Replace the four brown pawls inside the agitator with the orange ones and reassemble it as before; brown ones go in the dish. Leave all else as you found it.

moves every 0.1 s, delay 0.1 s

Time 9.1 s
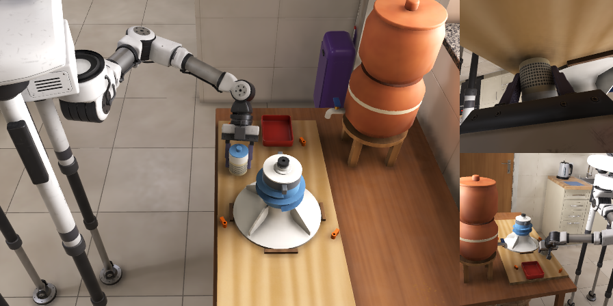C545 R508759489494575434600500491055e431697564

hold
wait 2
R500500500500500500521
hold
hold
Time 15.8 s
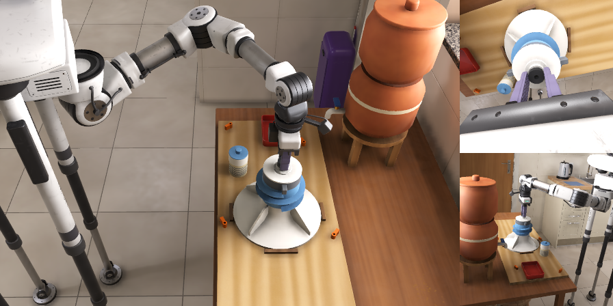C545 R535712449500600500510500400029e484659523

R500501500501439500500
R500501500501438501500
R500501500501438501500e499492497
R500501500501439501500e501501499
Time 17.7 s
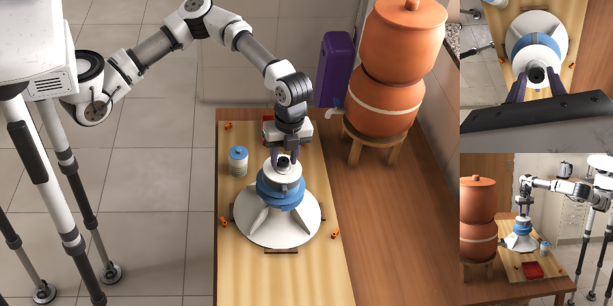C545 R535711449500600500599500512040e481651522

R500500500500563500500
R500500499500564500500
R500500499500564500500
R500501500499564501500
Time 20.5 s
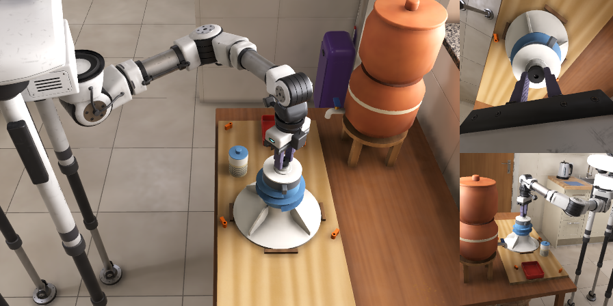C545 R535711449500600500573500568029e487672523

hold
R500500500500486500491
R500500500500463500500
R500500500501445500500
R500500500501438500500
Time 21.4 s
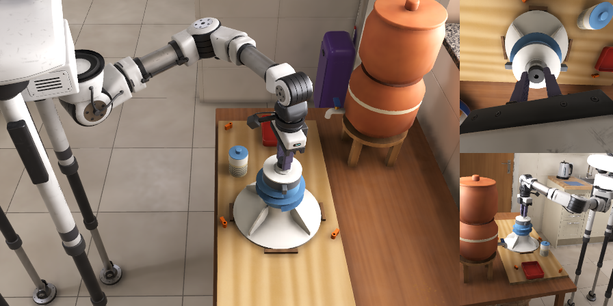C545 R535711449500600499463501593029e485668524

R500500500501436500500
R500500500501436501500
R500500500501436501500
R500500500501436501500
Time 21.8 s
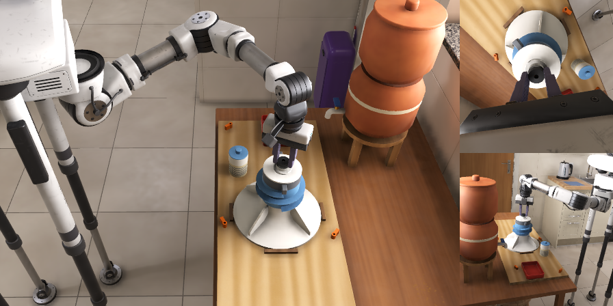C545 R535711449501600500404501530029e484663524

R500500500501436501500
R500500500501436501500
R500500500501436500500
R500500500500436500500
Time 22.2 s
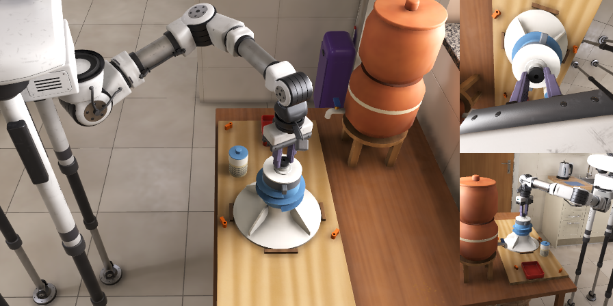C545 R535711449500600500417500445029e483657523

R500500500500436500500e497489498
R500500500501436500500e500500500
R500500500501436500500
R500500500501436500500e501502500
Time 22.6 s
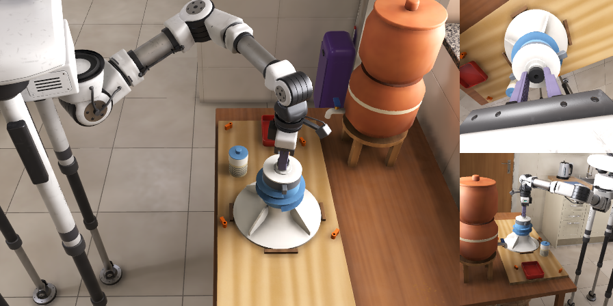C545 R535711449500600500490500400029e482654523

R500500500501436500500e501501499
R500500500501436500500
R500500500501436501500e501501499
R500500501501436501500
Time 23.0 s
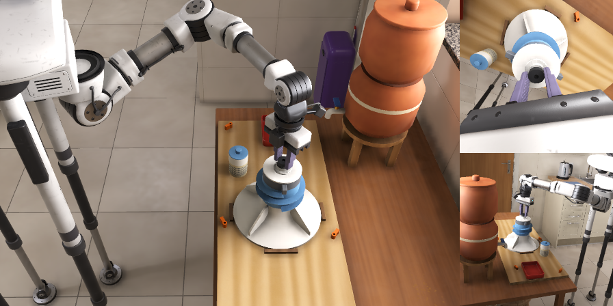C545 R535711449501600499571499430029e482653523

R500500501501436501500e499494497
R500500501501436501500
R500500501501449501500
R500500501501473501500
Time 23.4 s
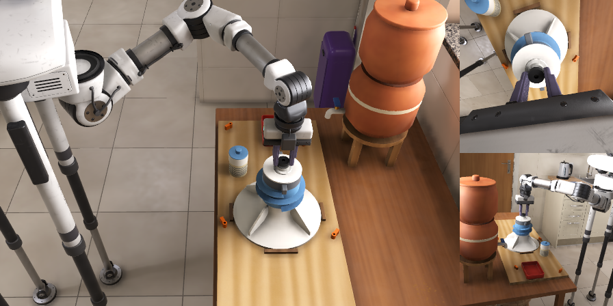C545 R535711449501600499600499509029e481651522

hold
hold
hold
R500500501500500501511
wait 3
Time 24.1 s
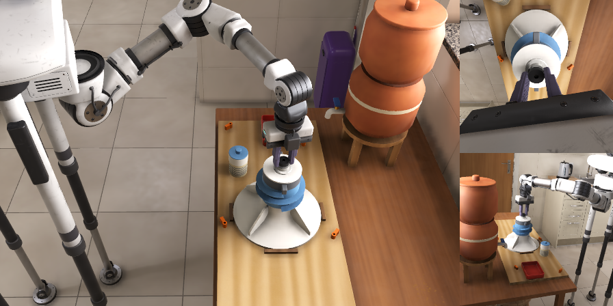C545 R535711449501600500597499523029e480649522

hold
hold
R500500499500513500500
R500500499500537500500
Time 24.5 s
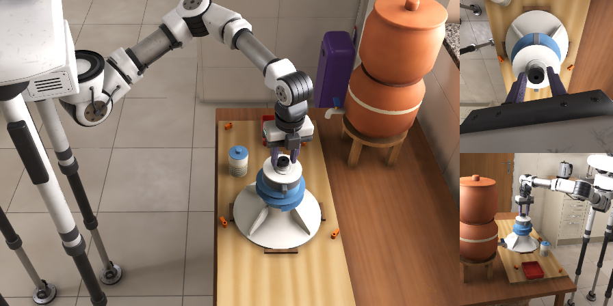C545 R535711449500600500597500523040e480649522

R500500499500556500500
R500500500500563500500
R500500500499564500500
R500500500499564500500
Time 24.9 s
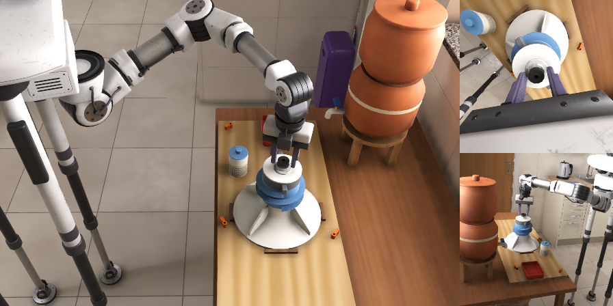C545 R535711449500600500592500460040e482653522

R500500500499564500500
R500501500500564500500e505517502
R500501500500564500500
R500500499500563500500
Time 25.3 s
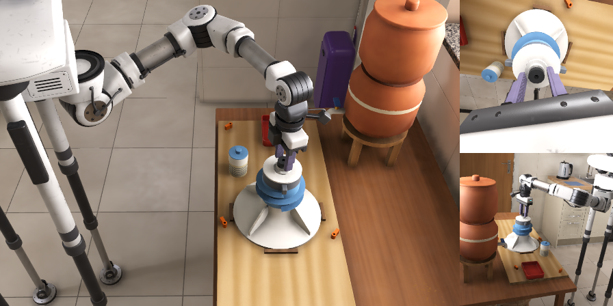C545 R535711449500600500526500404040e484660523

R500500500499563500500
R500500500499564500500
R500500501499564500500
R500500500500564500500
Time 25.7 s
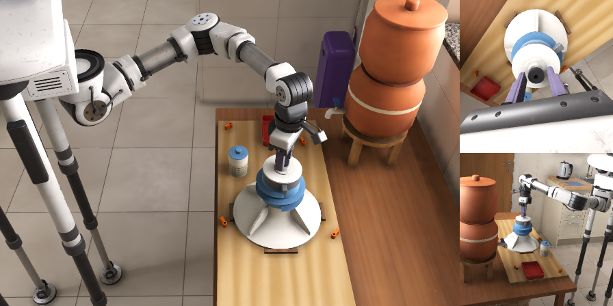C545 R535711449500600500442500418040e485665524

R500500500500564500500
R500500499500564500500
R500500500499564500500e500500500
R500500500499564500500
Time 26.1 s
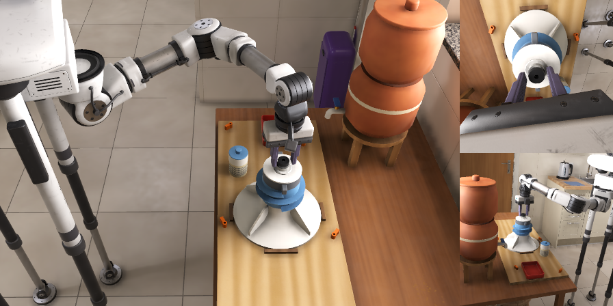C545 R535711449500600500400500493040e486668523

R500500501500563500500
R500500500500563500500
R500500500500564500500e501502499
R500500499500564500500e498491500
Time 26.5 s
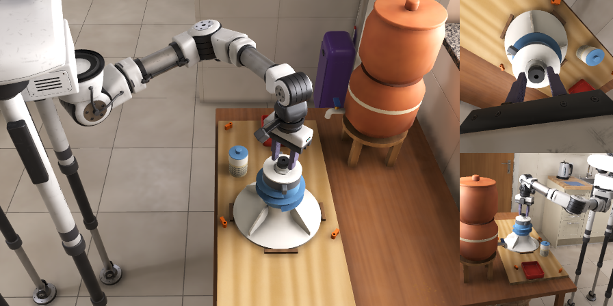C545 R535711449500600500431500573040e486669524

R500500500500564500500
R500500500500564501500
R500500500499564501500
R500500500499564500500
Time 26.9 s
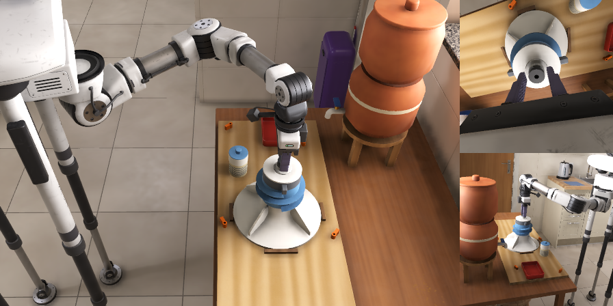C545 R535711449500600500513500599040e486668523

R500500500500551500483
R500500500500527500500
R500500500500508500500
R500500500
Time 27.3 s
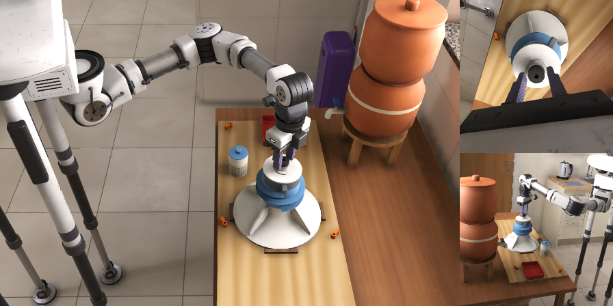C545 R535711449500600500572500569040e487671523

hold
hold
hold
R500500500500500500491
R500500500500487500500
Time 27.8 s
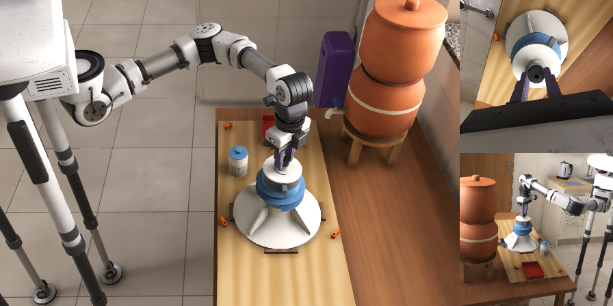C545 R535711449500600500573500569029e486671523

R500500500500463500500
R500500500501444500500
R500500500501437500500
R500500500501436500500
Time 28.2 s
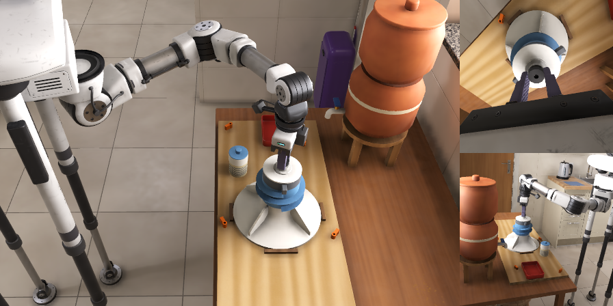C545 R535711449500600500527500596029e486669523

R500500500501436500500
R500500500501436500500
R500500500501436500500
R500500500501436501500
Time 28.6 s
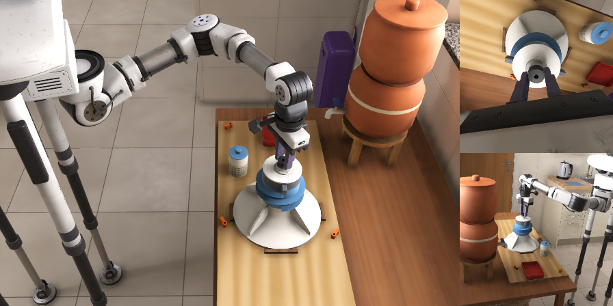C545 R535711449500600499443501582029e485665524

R500500500501436501500
R500500500501436501500
R500500500501436501500
R500500500501436501500
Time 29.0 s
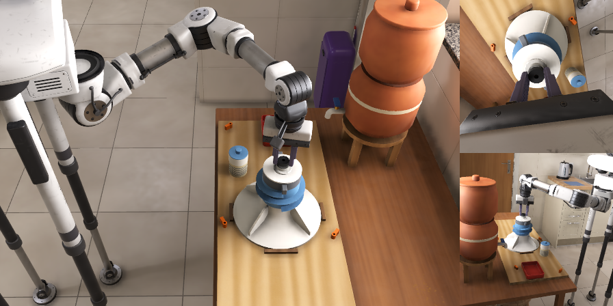C545 R535711449501600500400501508029e484660524

R500500500501436501500
R500500500501436500500
R500500500501436500500e498491498
R500500500500436500500e500500500
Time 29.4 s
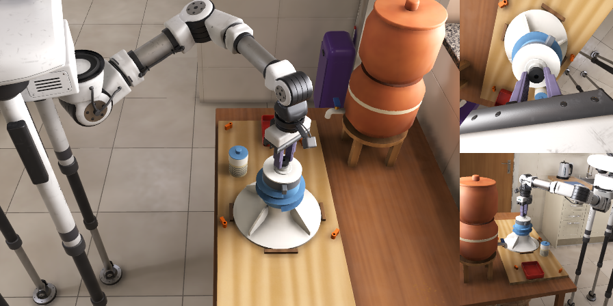C545 R535711449500600500431500428029e482654523

R500500500501436500500
R500500500501436500500e501501499
R501500500501436500500e501502500
R501500500501436500500e501500499
